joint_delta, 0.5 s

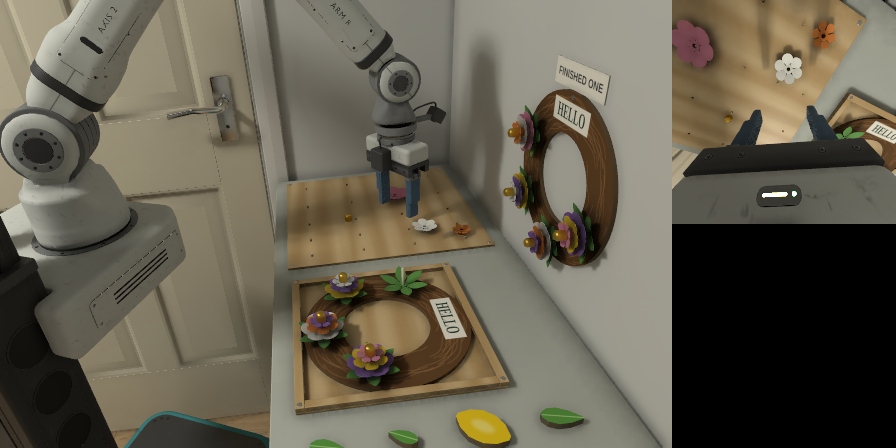R joints 61 38 105 -1 38 -25, 314 -468 73, 0 -1 -100, -58 -81 1, 64. Torso joints 526. Base. Camera -473 -663 499, 81 33 -50, 33 -94 -8

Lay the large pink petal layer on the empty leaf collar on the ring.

R378548418503534619500 B500500500
